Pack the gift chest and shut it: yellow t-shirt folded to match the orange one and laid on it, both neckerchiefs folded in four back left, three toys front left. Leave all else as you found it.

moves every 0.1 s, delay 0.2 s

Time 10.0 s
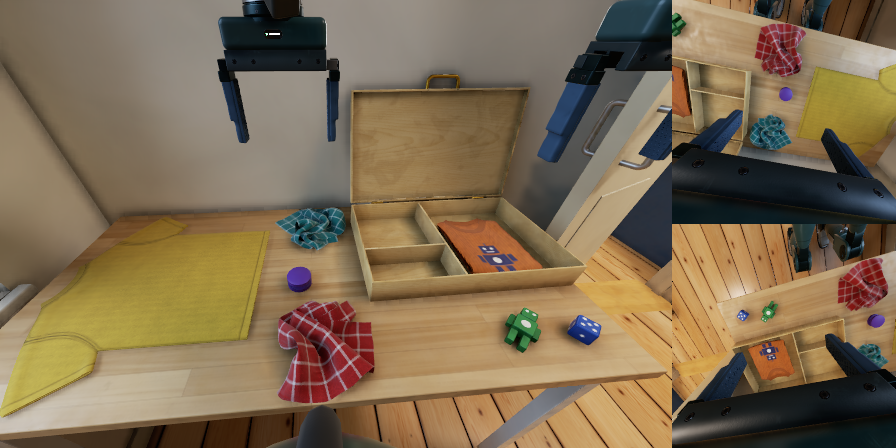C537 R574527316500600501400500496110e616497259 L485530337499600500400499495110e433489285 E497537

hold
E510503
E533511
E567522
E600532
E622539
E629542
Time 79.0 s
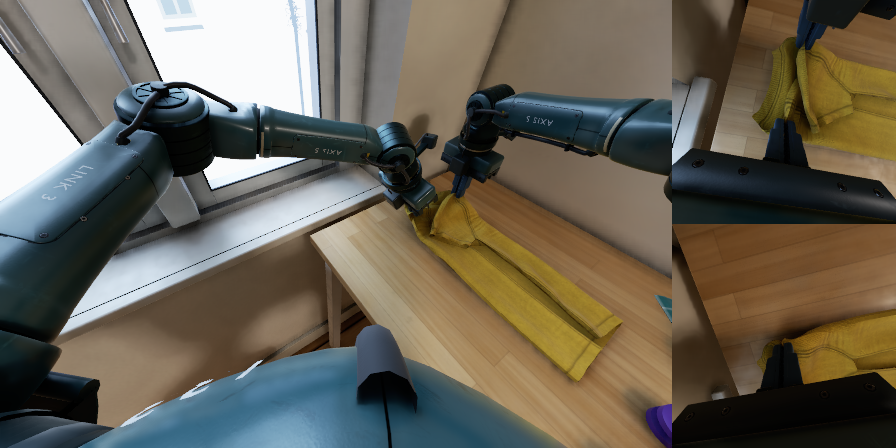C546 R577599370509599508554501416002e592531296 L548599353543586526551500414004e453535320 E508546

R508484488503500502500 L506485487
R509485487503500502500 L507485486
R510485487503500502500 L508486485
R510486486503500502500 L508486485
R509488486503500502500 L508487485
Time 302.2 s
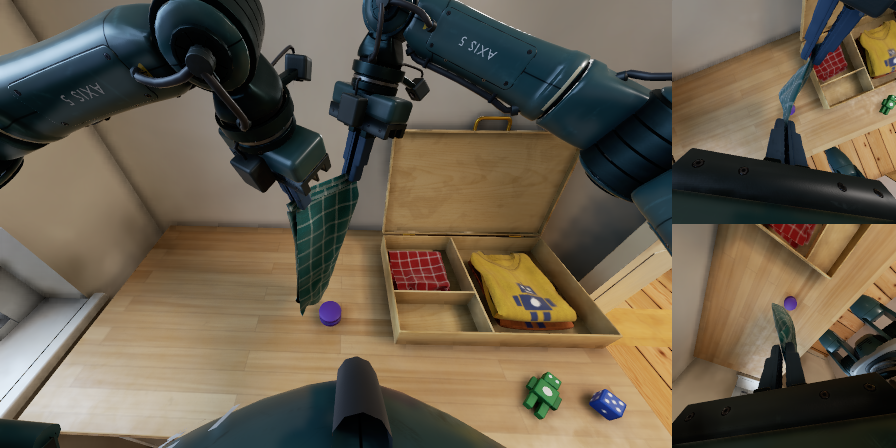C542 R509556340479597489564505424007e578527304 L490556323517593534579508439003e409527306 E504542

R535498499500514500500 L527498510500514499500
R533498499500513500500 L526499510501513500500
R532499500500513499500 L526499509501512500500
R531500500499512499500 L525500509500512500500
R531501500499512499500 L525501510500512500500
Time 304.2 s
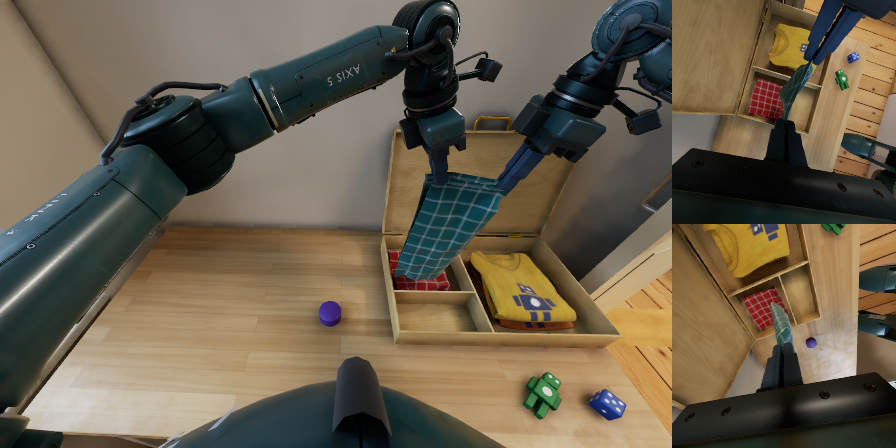C542 R573560339478597504483500401002e620533276 L548560343537593504504503400003e461531313 E504542

hold
hold
hold
hold
hold
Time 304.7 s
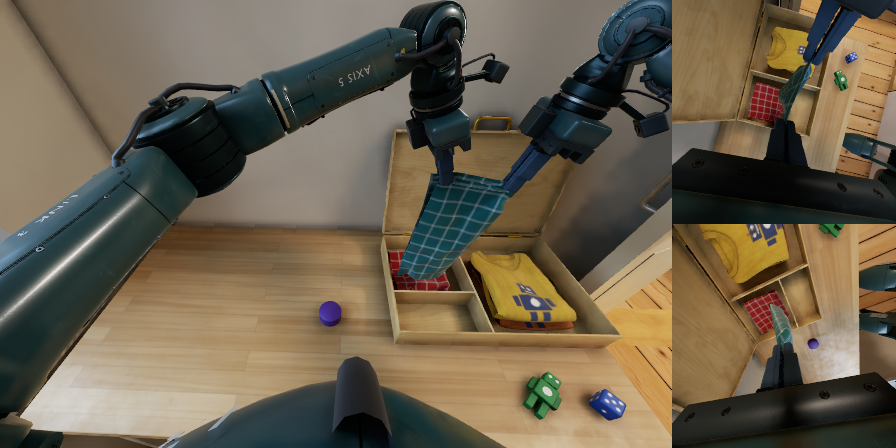C542 R575561339478597504480500402002e621533275 L550561343537593503501503400003e464531313 E504542

hold
R500502499 L499503501500500501500
R500505499500501500500 L499506502500501501500
R501510498500503500500 L499511502500502500500
R501514498500504499500 L499514502500503500500
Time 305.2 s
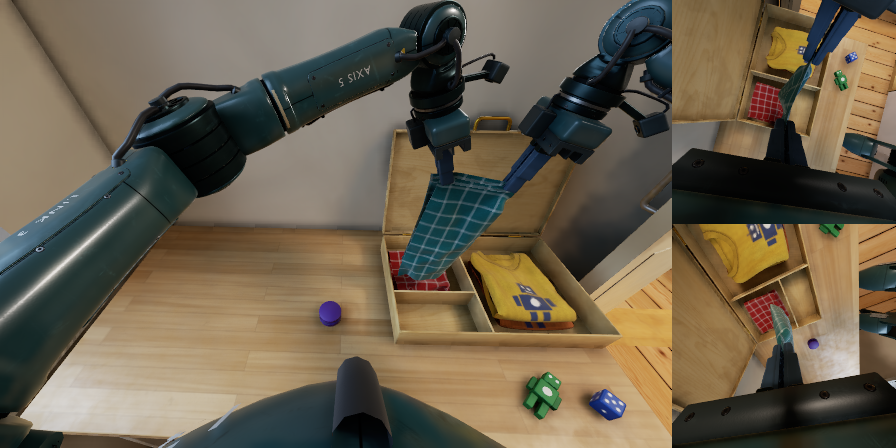C542 R575561339478597504480500402002e621534275 L550561343537593503501503400003e464531313 E504542

R500516498500504499500 L499516502500504500500
R500516497500504500500 L499516502500504501500
R501515497500504500500 L500515502500504501500
R501513496500504500500 L500513501500504500500
R500510495500505500500 L499510500501504500500
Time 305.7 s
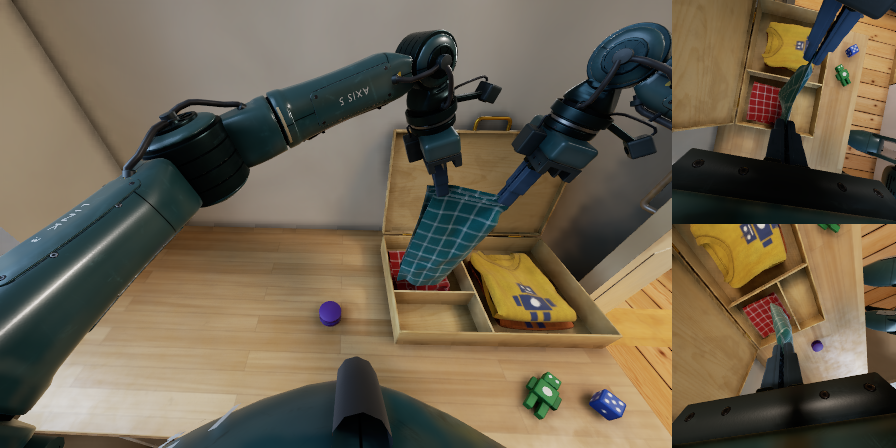C542 R575568338478597505474500403002e623536273 L550568344537593500494502400003e464535313 E504542

R500507493500505500500 L499507499501504500500
R500504491500505499500 L499505497500505501500
R500504490500504499500 L499504495500505501500
R500505491500504500500 L499504496500503500500
R500505494 L499505497500502500500
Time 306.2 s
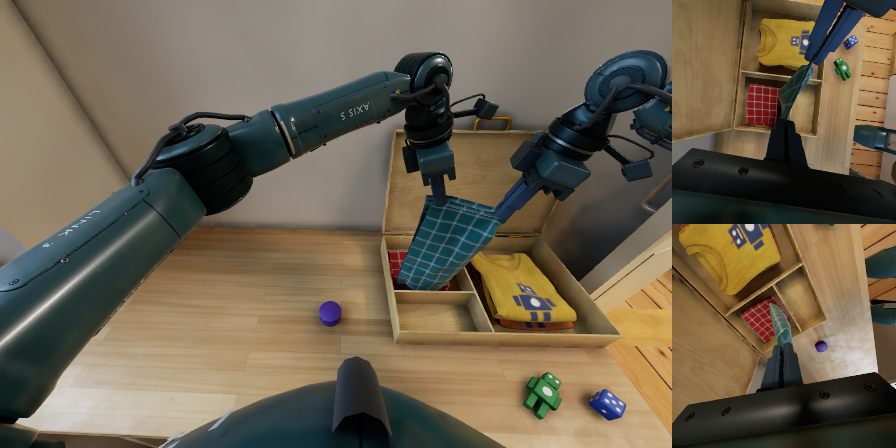C542 R575573335479597508466500406002e625538270 L551573343537593497486503401003e464538313 E504542

R500507497499501500500 L498507499499501501500
R500509499497500500500 L498509501498500502500
R500510500496500501500 L498510502497500502500
R501509502496500501500 L499510503496500502500
R501507506497498501500 L498508505497497501500
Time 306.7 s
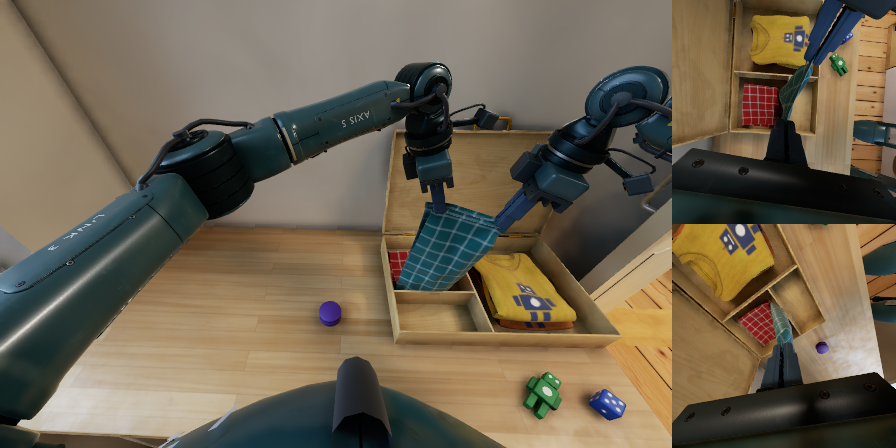C542 R575576333479597507462498407002e626539268 L551576342536593494482501402003e464540313 E504542

R501506510498495500500 L498506507498495501500
R502505515498492500500 L498505511498492501500
R503505520498490500500 L499504513498489501500
R503506523498489500500 L499505514499489501500
R502506523499490500500 L498506515500490500500
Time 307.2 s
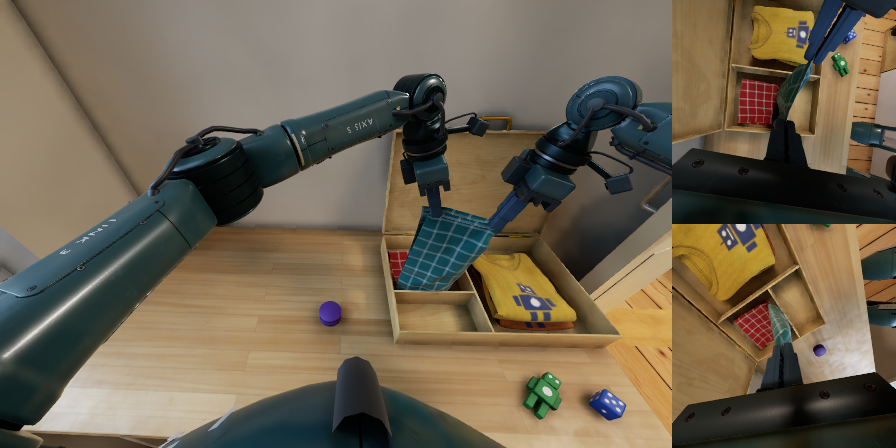C542 R575580337477597501468493406002e624541272 L551580344535593491488495401003e467541312 E504542

R502508522501492500500 L498508516501492500500
R502511521503494499500 L499510517502493500500
R502515522505494499500 L499514519504494500500
R501517524506494499500 L499517520506494500500
R501518525507495499500 L498518520507495500500
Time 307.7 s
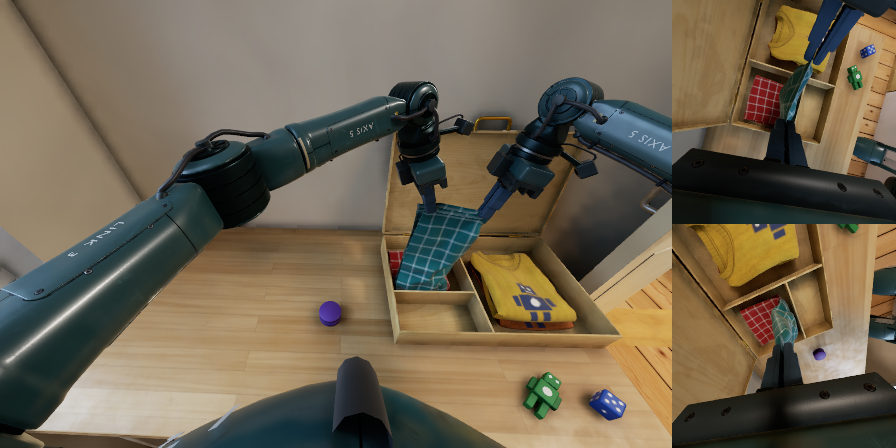C542 R576584348477597497483493402002e617542281 L551584352536593497504495400003e469542312 E504542

R501518524508496499500 L498518520508495500500
R500517521508496499500 L498517518508495500500
R501515518507497499500 L499515516507496500500
R500511513506498500500 L498511512505497500500
R500508509504499500500e499499501 L498507508504498500500
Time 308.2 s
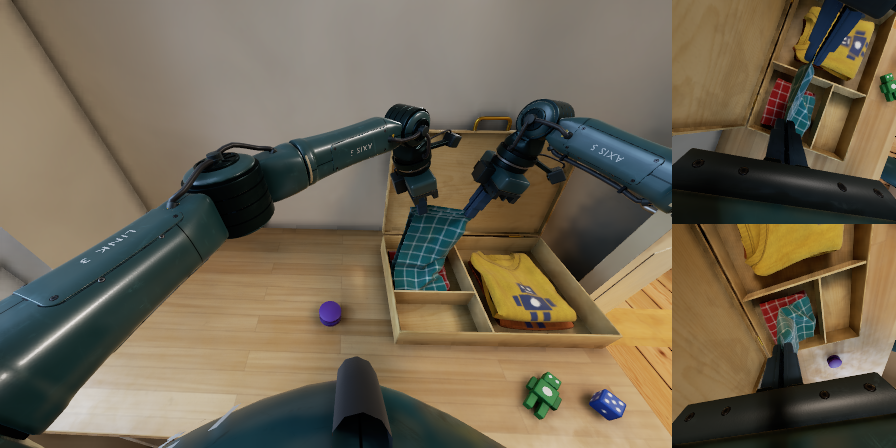C542 R577593360478597506492504400002e612546286 L551593361536592511512507401003e470545311 E504542

Re500497500 L499504504
R501500502501499499500
L499500501
hold
hold
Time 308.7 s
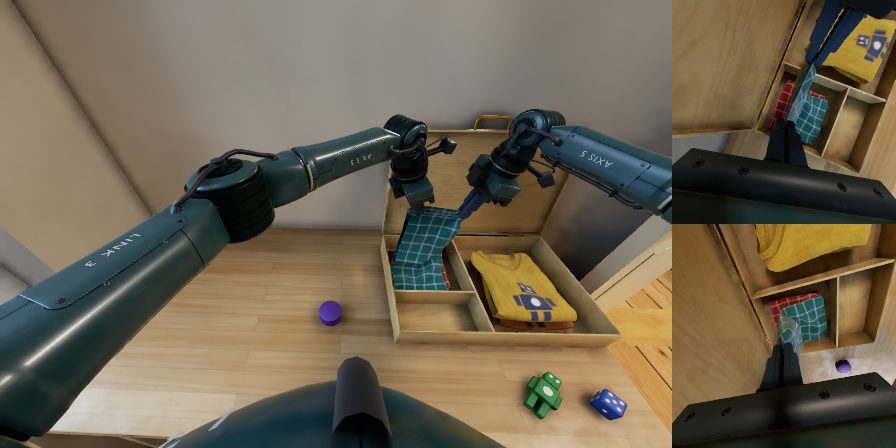C542 R577596364478597511494510401002e611546286 L551596365536592518515513402003e470547311 E504542

hold
hold
hold
hold
hold
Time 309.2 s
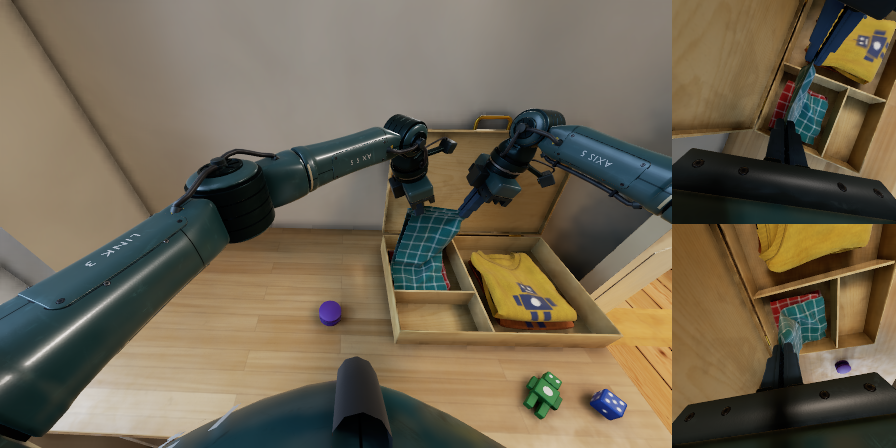C542 R577596364478597511495510401002e611546286 L551596365536591518515513402003e470547311 E504542

R501501503502500500500 L499501503502500501500
R501501506505500500500 L499502506505500501500
R502503510509500500500 L500503510509500500500
R502504512512500500500 L500503513511500500500
R502505514513500500500 L500505515513500500500
R502506515513501499500 L501506515513499500500
R502507513512501499500 L500508513512499500500
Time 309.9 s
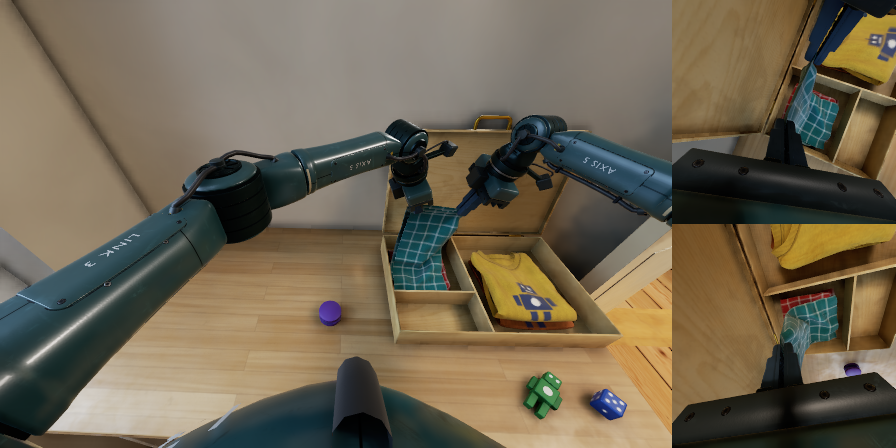C542 R577597368477595522495521402002e613547285 L551597368536589527514524404003e469547312 E504542

R502508510510500500500 L499508510510500500500
R501511506507500500500 L499511507507500500500
R500515503505500500500 L498515505505500500500
R500519502504501500500 L498519504504500500500
R499521501503501500500 L497521503503501500500
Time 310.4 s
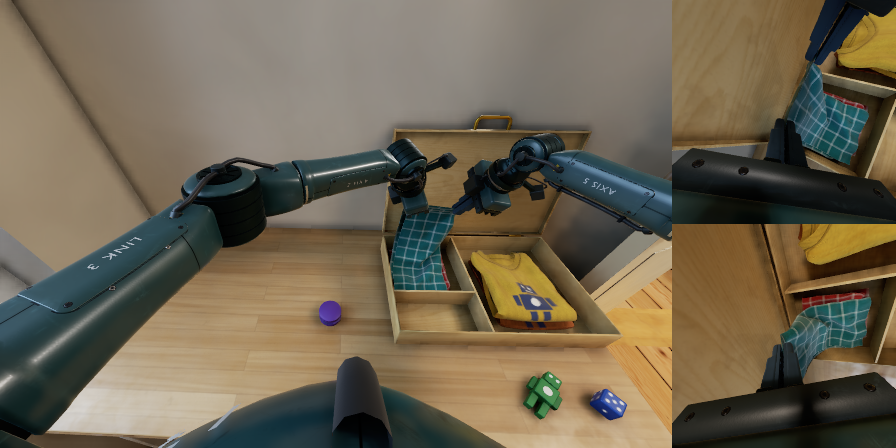C542 R578601374478589539494539408002e616550282 L552601374537582544515541410003e468550312 E504542

R499518501502501500500 L497518502
R500513501 L497514501501500501500
R500507501501501499500 L498507501
L499502501501500500500
hold
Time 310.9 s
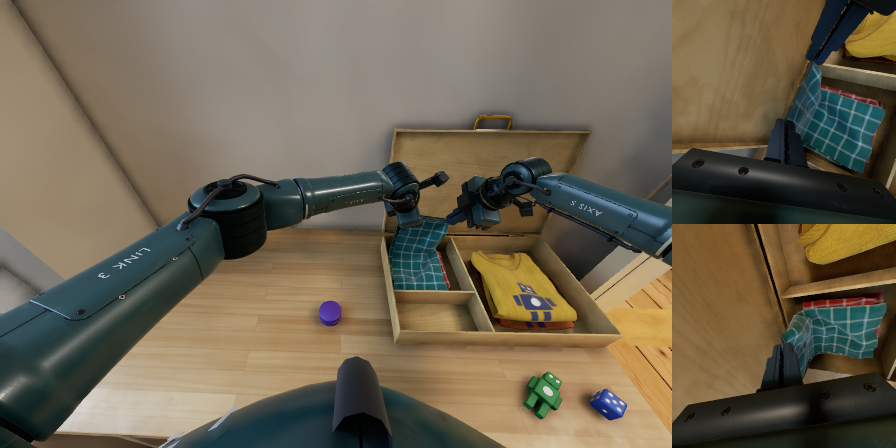C542 R577610374478587544493543410002e616555280 L551610375537580547514545412003e467555311 E504542

hold
R501500500
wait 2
R501501498499500500500 L499502499499500500500
R500504496498500500500 L498504496498500501500
R499508492496500500500 L497508492496499501500
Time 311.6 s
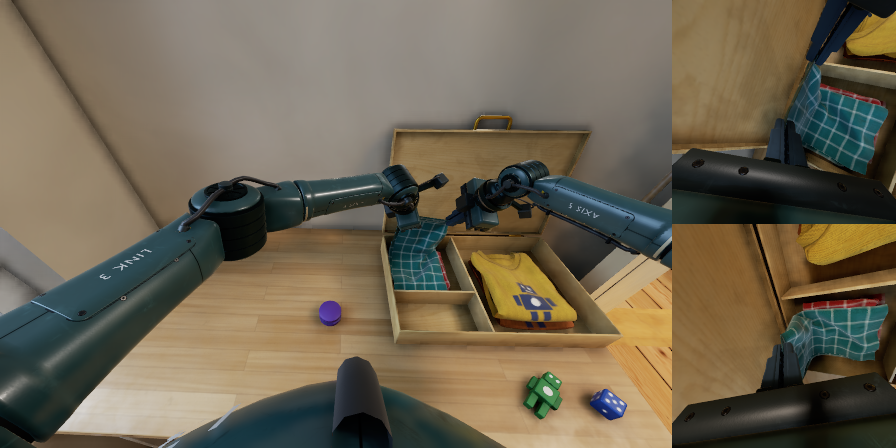C542 R577611374479587544493544410002e616555280 L551611375538580547513546412003e467555311 E504542

R499512488494500500500 L497512489494499500500
R498515485492500500500 L496516486492500500500
R498517483491501500500 L496517483491500501500
R498517482490501500500 L496517482491500501500
R498517482491500500500 L496517483491500500500
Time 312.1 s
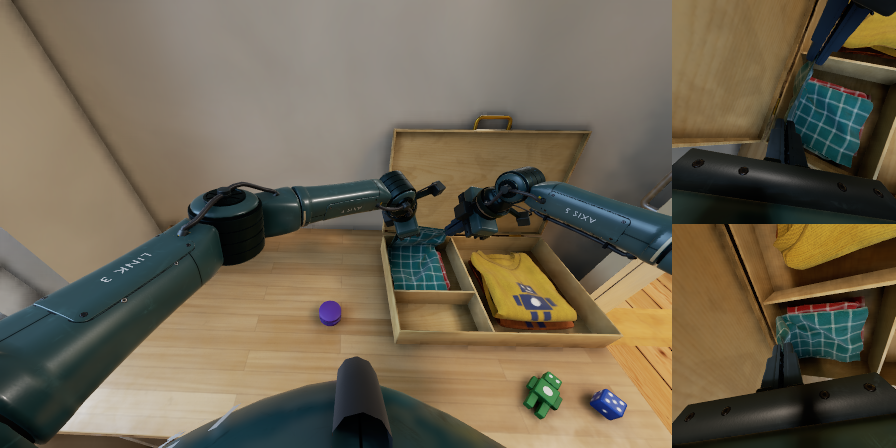C542 R576616369478591535493535407002e616556280 L550616370537584539513537408003e466557311 E504542

R497516483492500500500 L496516484491500500500
R498515484492500500500 L496515484492499501500
R498515484492500500500 L496515484493499501500
R498515483492500500500 L496515484492500501500
R498515482492500499500 L496516483492500500500
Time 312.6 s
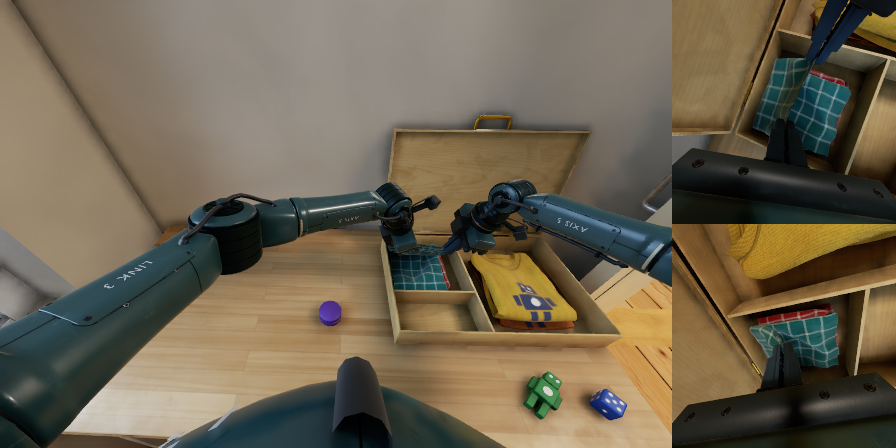C542 R575625360478595522492520402002e615558280 L549625361537589526514523404003e465561310 E504542

R498515483493500499500 L496515483492500500500
R498514485493500500500 L496513485493500501500
R499512487494500500500 L497512487494500501500
R500509489495500500500 L498510490496500500500
R500506492 L498507493497500500500
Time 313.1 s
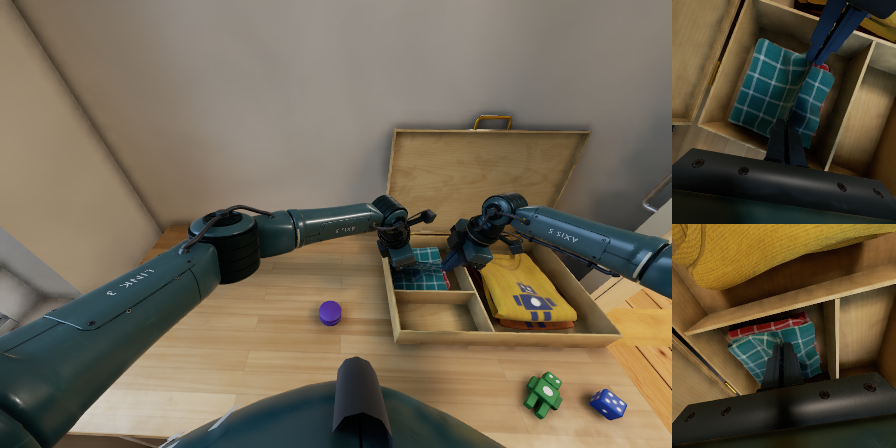C542 R573632352478597509492508401002e615560280 L547632353536592514513510401003e463565310 E504542

R500504496498500500500 L498503496
L498501498
hold
hold
R501500499 L499501500
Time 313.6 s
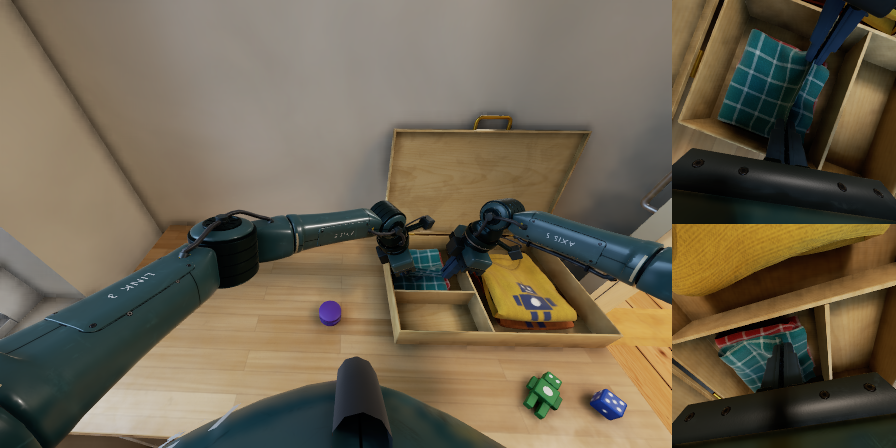C542 R573635349477597505492504400002e614562280 L547635350536592511513507401003e463567309 E504542

R502502499 L500503500
R502504498 L501505499
R503505498 L501506498
R502505497500500499506 L501505498499500500510
R502504497 L500503498499500500506
R500501498500500500507 L500501497500500500511
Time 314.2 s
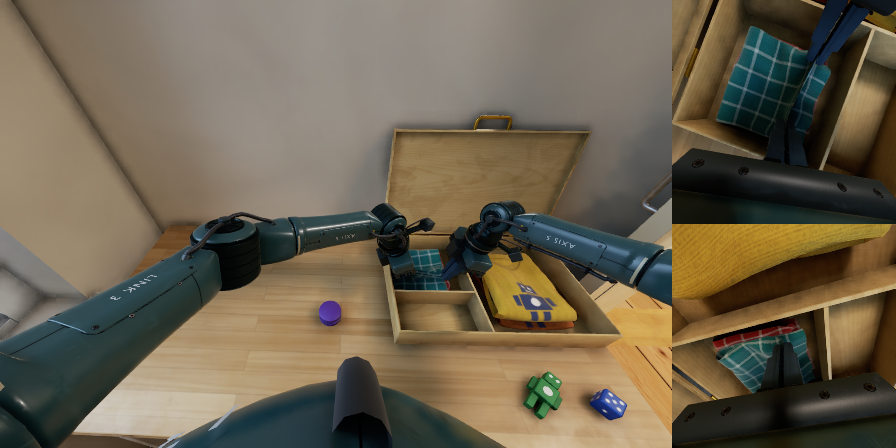C542 R573636349477597505492504400002e614562279 L547636350536592511513507401003e463568309 E504542

R499500498 L500500497
R499499498500500500508 L500500498500500500510
R499500498 L500500498
R499499498 L500500497
R499499497 L500499497
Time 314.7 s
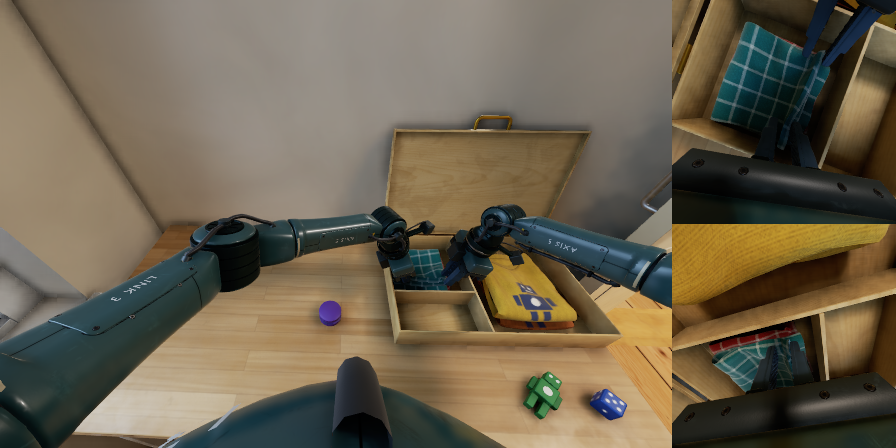C542 R574637347478597505492504400022e615562279 L547637349536593511513506401022e463568309 E504542

R500497497 L500497497
R500495497 L499495497
R500492496500500500504 L499493496500500500504
R501488495 L497488496
R502484495500500500505 L494483496500500500506
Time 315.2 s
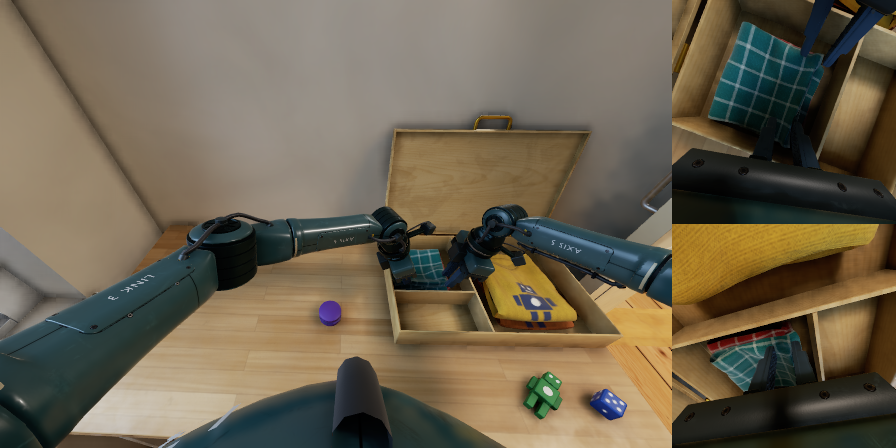C542 R573636346478597505492504400022e616562278 L547636347536593511513506401022e462568309 E504542

R502478495 L490478497
R503474495 L488473497
R504472495 L487472497
R505474495500500500504 L488474498499500500504
R504480497e505488496 L490480498
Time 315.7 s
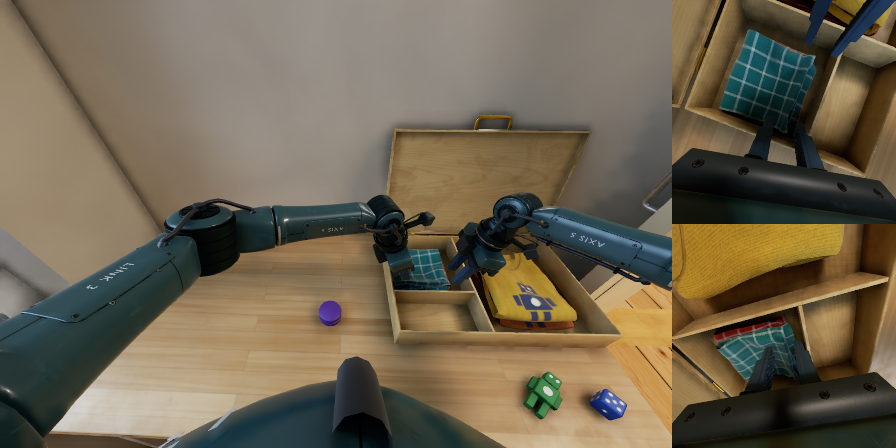C542 R574626343478597506492504400028e620557275 L543626345536592511513507401029e454563312 E504542

R503487498 L493486499
R501493499 L497493499
hold
hold
hold
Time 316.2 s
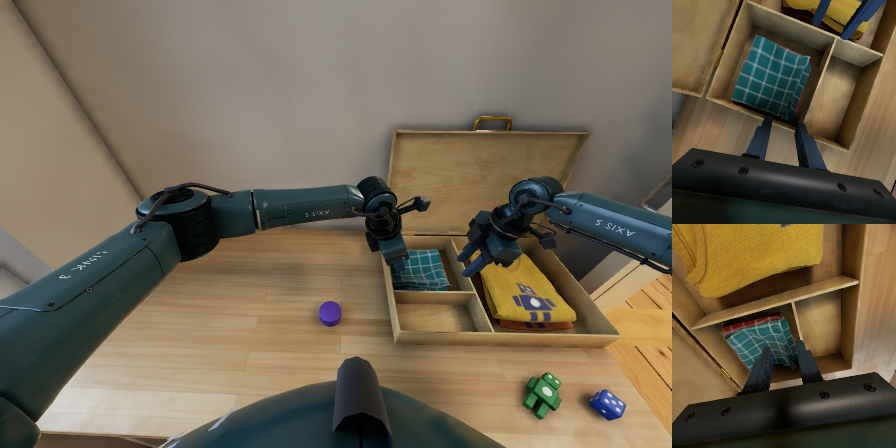C542 R576617342478597506492504400032e622553272 L539617345536593510513506401033e448559314 E504542

R502500497500496499503 L497500499498495502504
R505500492500493498504 L493501497497491503509
R509500486500492497500 L489501495496489504500
R512500480500491497503 L484501493496489504505
R514500475500491497500 L480501491495489504500
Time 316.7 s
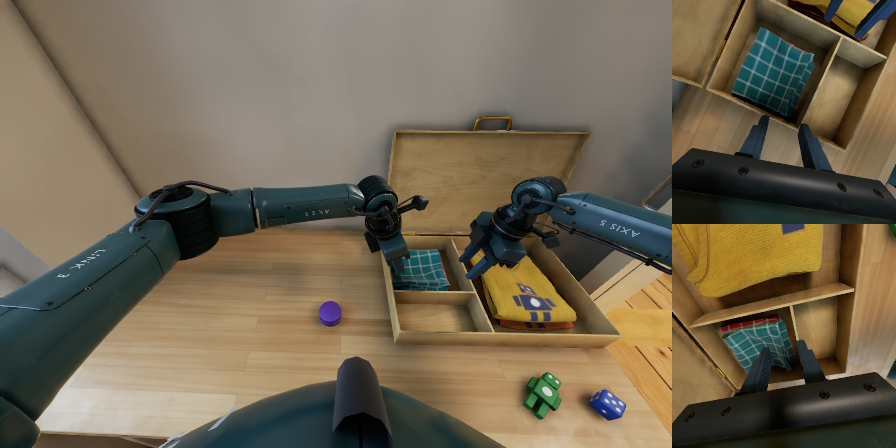C542 R577617339480598504499504400036e623553272 L537617344533594511521504402042e448558314 E504542

R516501471500492497500 L477502489495489503504
R518500468500492497500 L475502488496489503500
R520500467500491497504 L473503487496490504505
R520500467500491498500 L474503487495490504500
R519500467500491498500 L474503488495489504504
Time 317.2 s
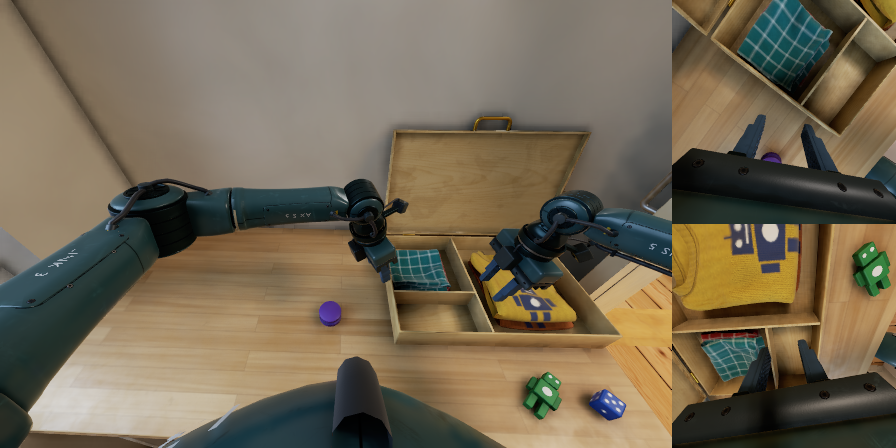C542 R586617325485599502515504401042e629551260 L525618339525596509541498409055e441557314 E504542

R517500469500492497500 L476503489495489504500
R515500472500492497504 L478504490495489504504
R514503474500491497500 L481506491496488504500
R513506475500491497500 L482507491497487504503
R512510475500491497500 L482510491498486504500
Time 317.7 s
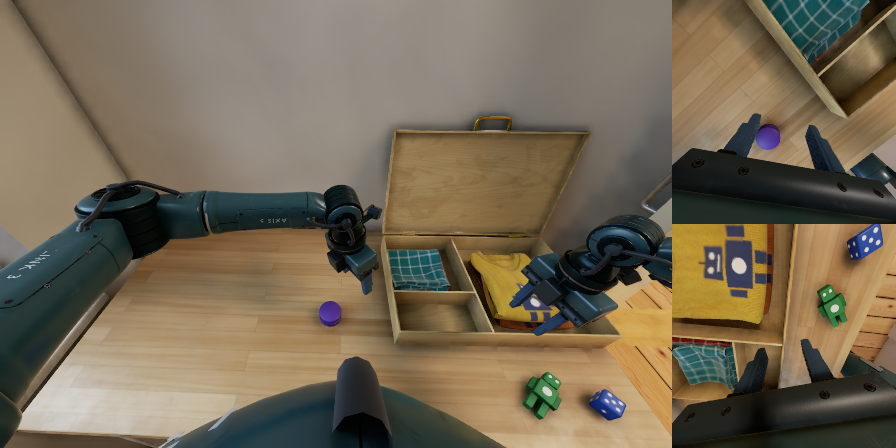C542 R595617309490599501530504405047e635547244 L512620333516599505559494419064e431557313 E504542

R512512475500491498504 L481512492498486504503
R512515474500491498500 L482514492497486504500
R512517475501491497500 L483514492497486504503
R510516478501491497500 L485514493497486505500
R508514482500491497504 L488512494497486505504
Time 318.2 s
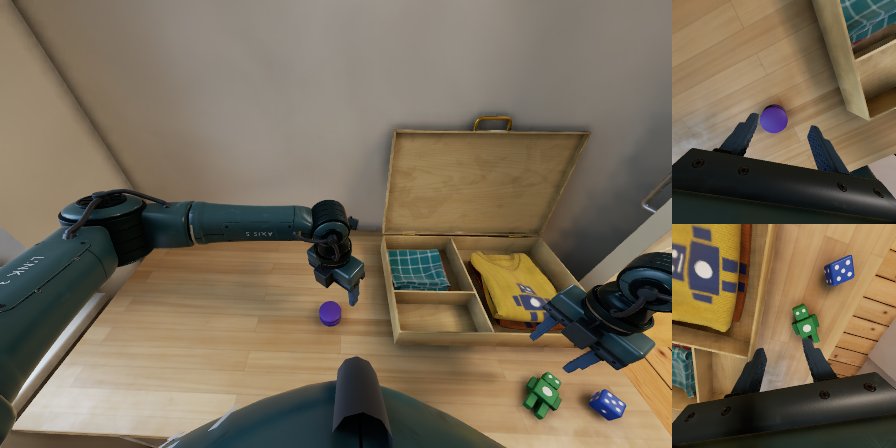C542 R602624295494600500546502411051e636545233 L503626328508600504578496437073e426559311 E504542

R507511487500492497500 L491509496498486504500
R504508492500492497500 L494507497498487504500
R502504496 L497503499499492503500
R500501499500498500500 L500501500
L500500500500500500500
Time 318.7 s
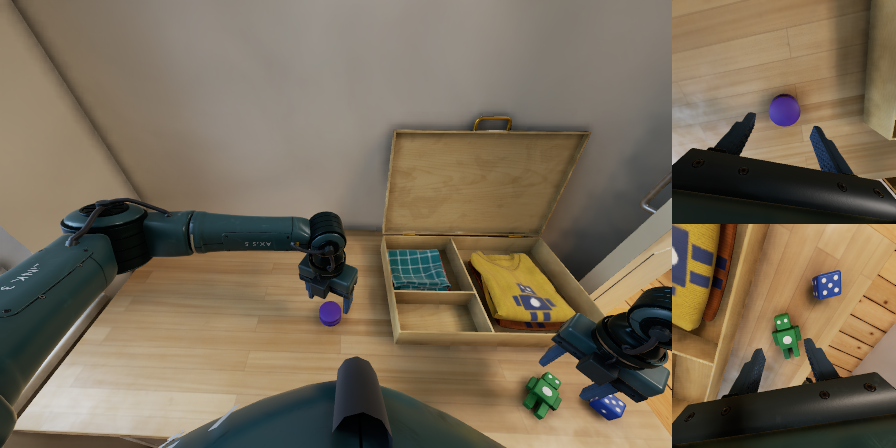C542 R605630288500600500559500419055e636543227 L498631326500600500591500458077e425562311 E504542

R500499500500500500500
R501500501500500500497 L500500500
R503503502 L500502501500496500500
R505507504500500500496 L501504502500492500497
R508512505500501500496 L501508502500491500500
R510515507500501500496 L501510502500491500500
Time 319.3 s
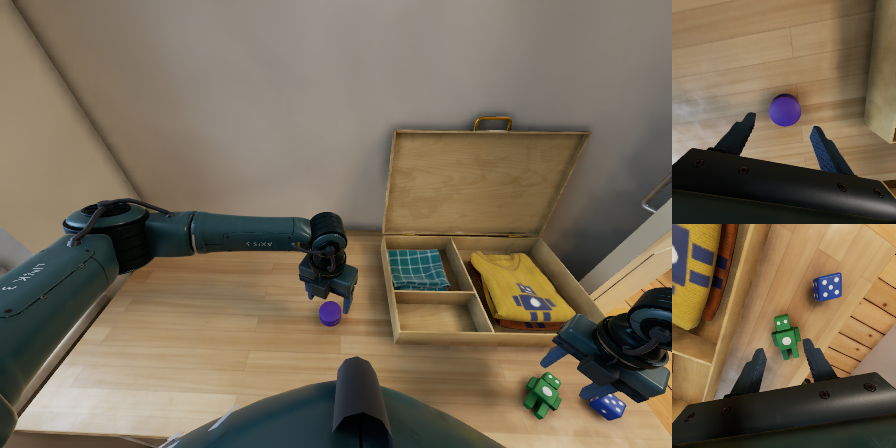C542 R606630288500600500560500420052e636543227 L498631326500600500592500461077e425562311 E504542

R509517506500500500496 L501512502500490500500
R506517505 L501513502500491500500
R503516502 L500514501500495500500
R501516501 L499516500500498500497
R501516500 L500517500
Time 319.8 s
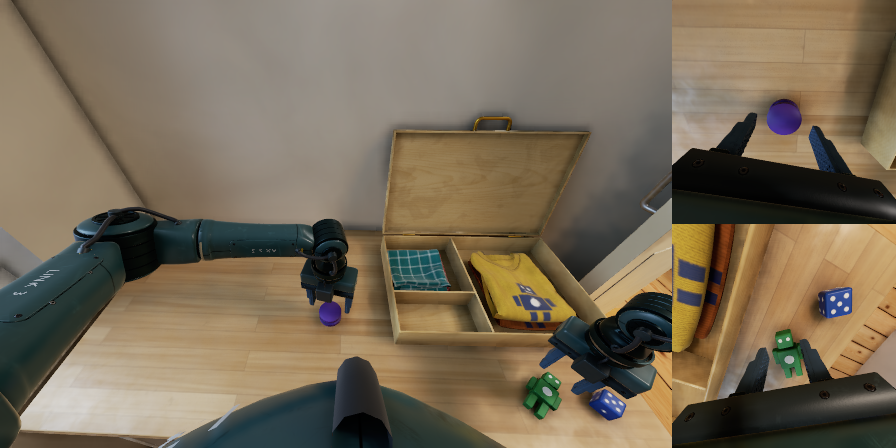C542 R610638291500600500559500420044e636545231 L498637327500600500597500477074e427566310 E504542

R500515500 L501517500
R500512500500500500497 L500514500
R500508500 L500510500
R500504500 L500505500
hold
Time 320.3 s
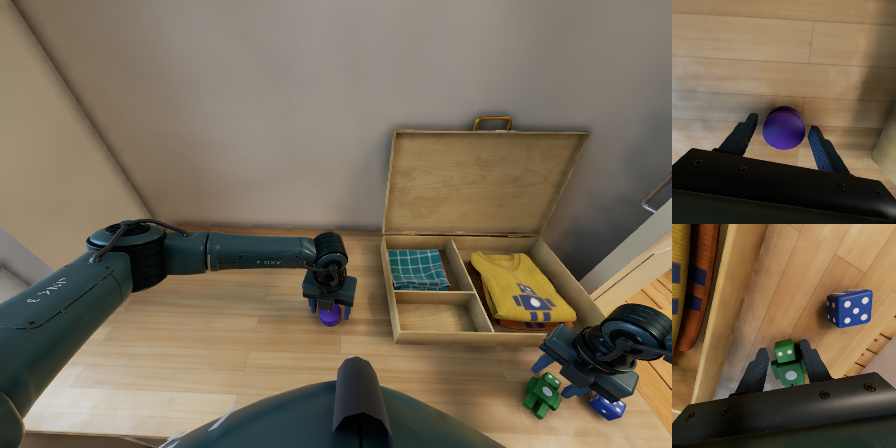C542 R610646291500600500560500420043e636548234 L498645327500600500598500479071e428570309 E504542

L499500500
R500500500500500500496 L499500500500500500496
hold
R500500500500500500496 L500500500500500500496
L500500500500500500496
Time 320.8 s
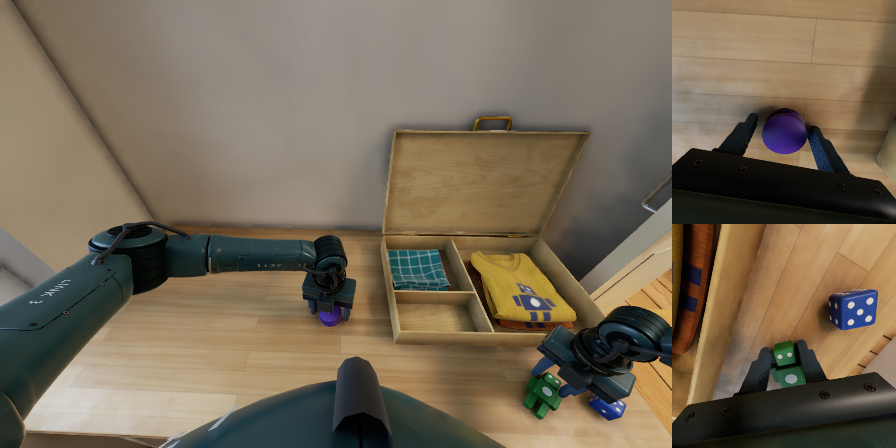C542 R610647291500600500560500420037e636549235 L498646327500600500598500479070e428571308 E504542

R500500500500500500496
L500500500500500500496
R500500500500500500496
L500500500500500500496
R500500500500500500496
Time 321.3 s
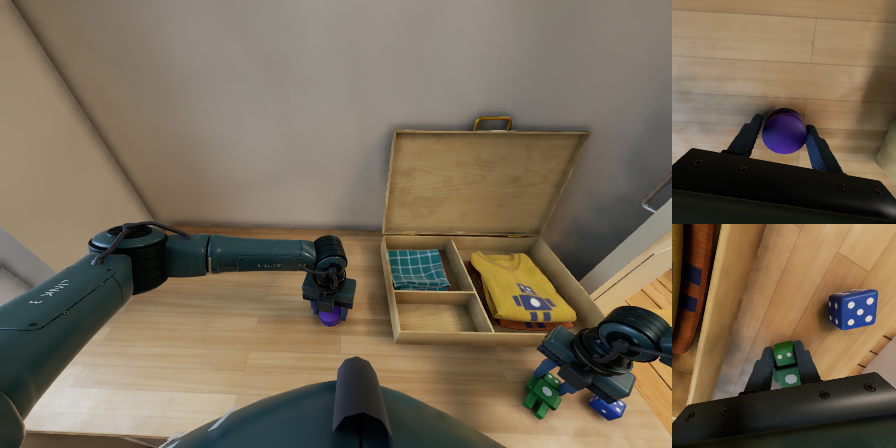C542 R610647291500600500560500420029e636549235 L498646327500600500598500479059e428571308 E504542

L500500500500500500496
R500500500500500500496
R500500500500500500505 L500500500500500500496
hold
L500500500500500500496
hold
L500500500500500500505
hold
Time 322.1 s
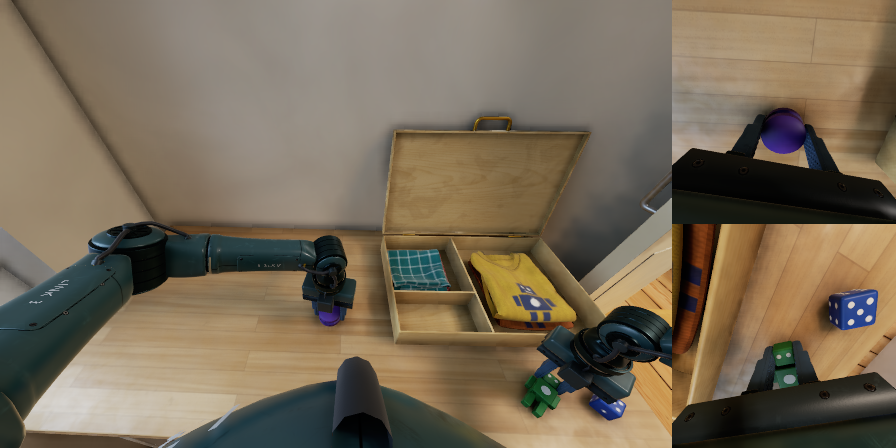C542 R610647291500600500560500420025e636549235 L498646327500600500598500479053e428571308 E504542

hold
R500497500 L501495500
R500493500 L502489500
R500488500 L503481500
R499484500 L504476500
R499480500 L505472500
R500478501 L506472500
R500479501 L507476499
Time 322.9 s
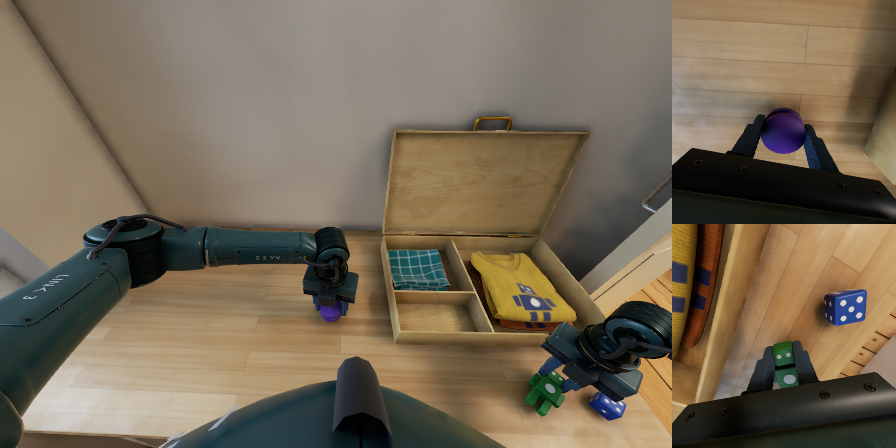C542 R610642291500600500560500420025e636547233 L499639327500600500598500479053e428568309 E504542

R500480501 L508481499
R500483501 L512487499500499500500
R500486501500501500500 L517491500500497500500
R499491501500503500500 L525494500500496500500
R499493502500506500500 L530494501500496500500
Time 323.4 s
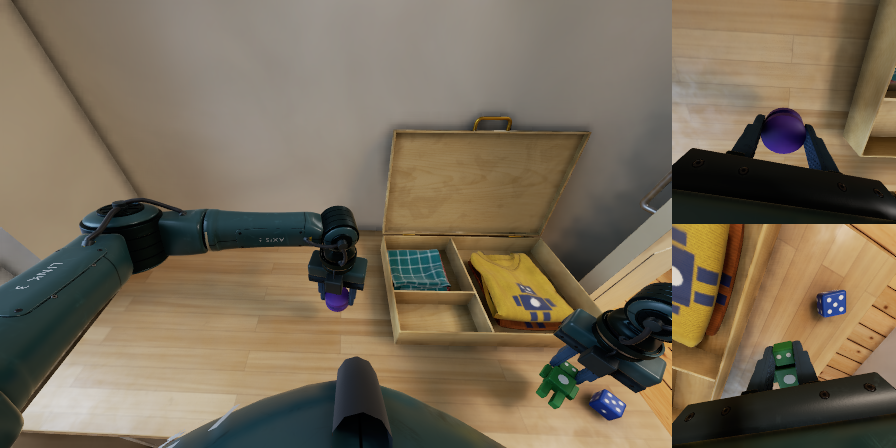C542 R610631292500600500560500420025e636544229 L503628327500600500598500479053e431563312 E504542

R500494503500508500500 L534495500500497500500
R500494505500508500500 L535496500501497500500
R499495506500507500500 L534497500501496500500
R498495506500507500500 L532498501501496499500
R498495507500508500500 L530500500500497499500
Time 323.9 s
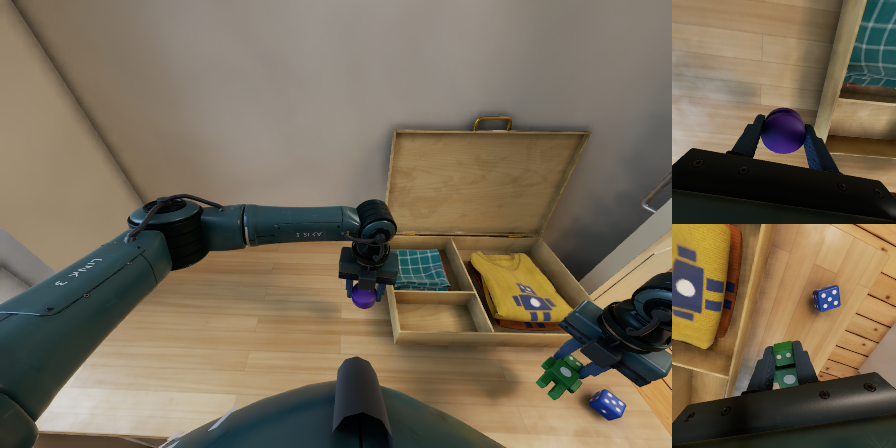C542 R610627293500600500551500414025e636543228 L519625327499600500599501486053e446562313 E504542

R498496508500508500500 L528502500500498500500
R499496508500507500500 L527504500500498500500
R499496507500507500500 L527506500501498500500
R498497507500508500500 L527507500501498499500
R498498507500508500500 L526507500500497499500
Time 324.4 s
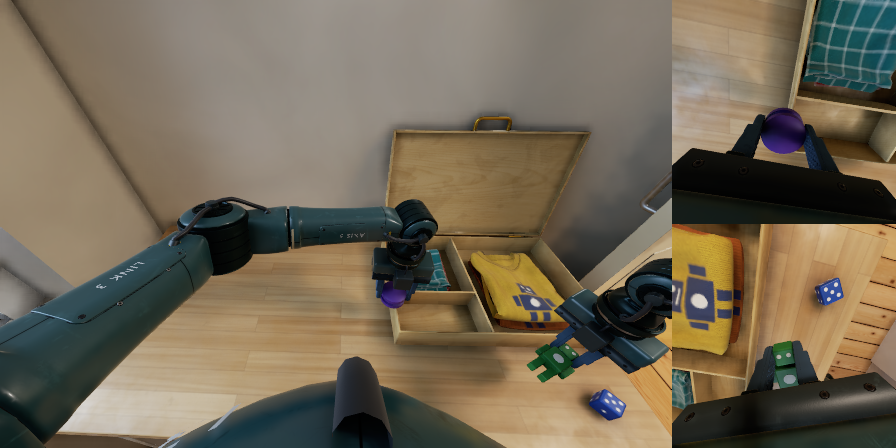C542 R609625297500600500539500408025e636544231 L535626327499600500600500491053e462563311 E504542

R499498506500507500500 L522507500500497500500
R499498505500507500500 L519506500500498500500
R499498503500508500500 L514504500501498500500
R499499502500507500500 L509503500501498500500
R500500501500504500500
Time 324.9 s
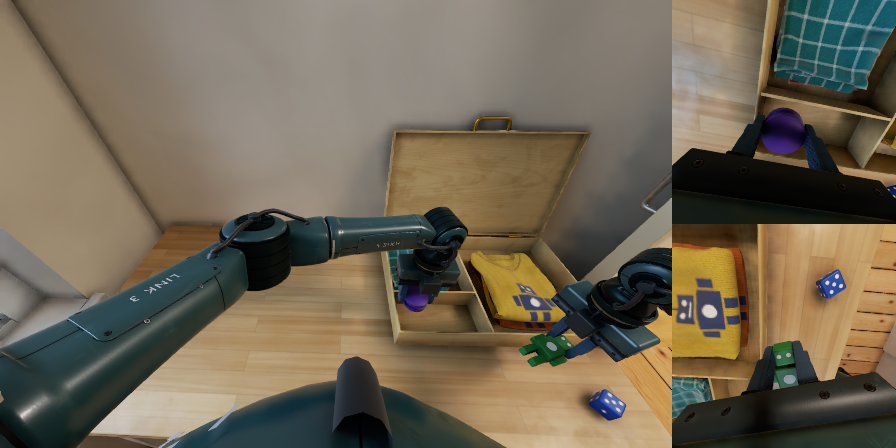C542 R608624300500600500525500403025e636545234 L547629327500600500600500496053e476564305 E504542

hold
L500500501
hold
hold
L500502498
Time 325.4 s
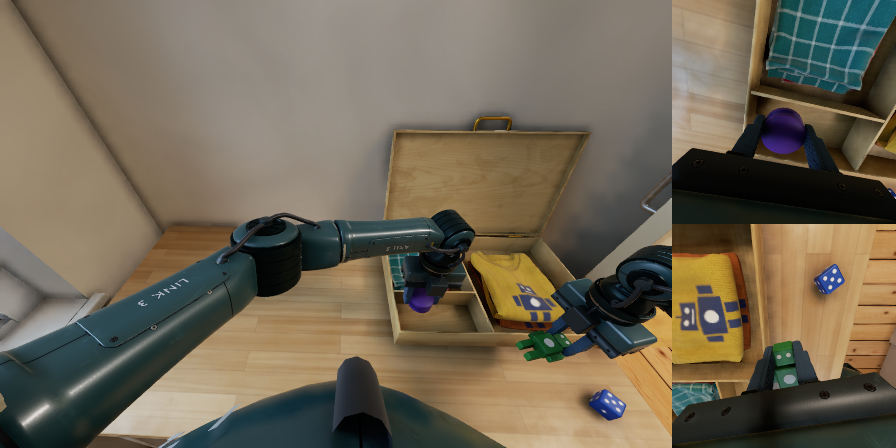C542 R608623300500600500519500402025e636546234 L550630327500600501600500497053e479564304 E504542

L500505497
L500509497
L500510498
L500511498
L500511499
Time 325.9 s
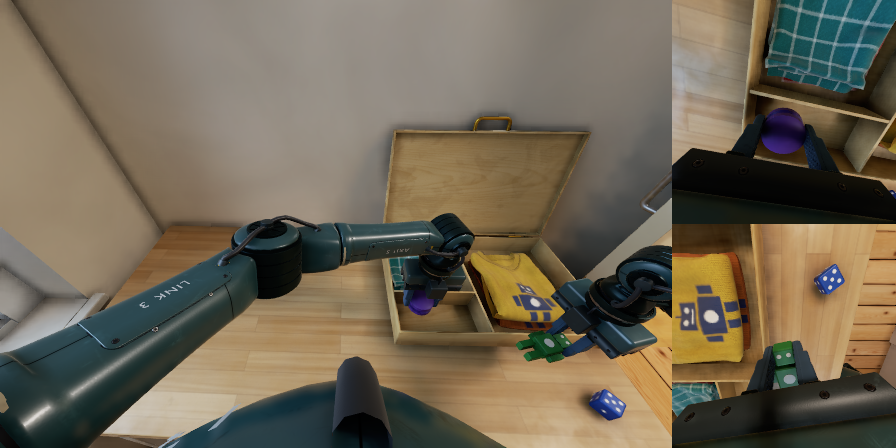C542 R608623300500600500519500402025e636546234 L550632326500600500600500497053e479565303 E504542

L500512500
L500513500
L500513500
L500513500
L500512500
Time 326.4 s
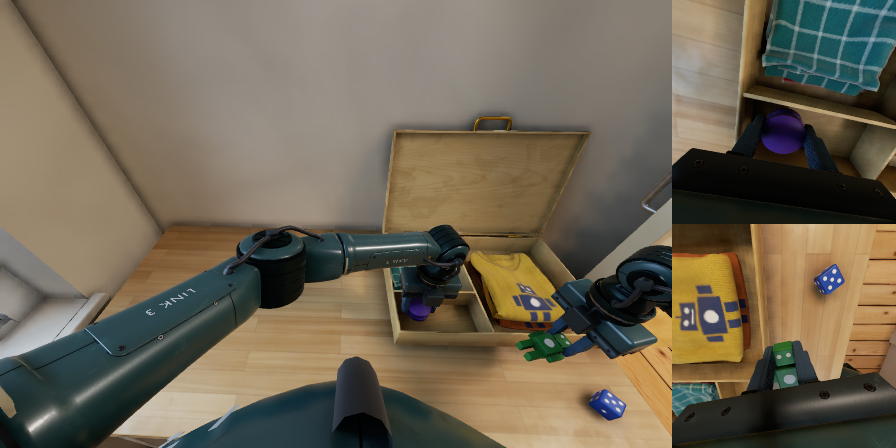C542 R608623300500600500519500402025e636546234 L550639325500600500600500497053e480568302 E504542

L500510500
L500507500
L500504501
L500502500
hold
